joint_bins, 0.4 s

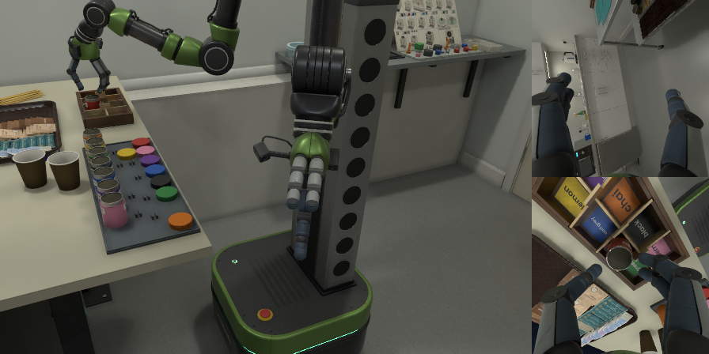R joints 21 7 109 -9 -77 -167, 516 -408 854, -1 0 -100, -82 58 0, 50, tips 0 -35 145, 12 33 146, -12 33 146. L joints 58 -9 134 0 -102 0, 323 599 952, 48 75 -45, -25 -38 -89, 126, tips 0 75 145, 12 -74 147, -12 -74 147. Torso joints 588. Base. Camera 573 1020 1306, -36 -79 -50, -91 41 3

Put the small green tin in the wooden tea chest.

95 125 146 110 108 150 102 128 128 128 128 128 128 128 128 128 128 128 128 128 128 128 255 128 128 128 128 128 128 128 128 128 128 128 128 128
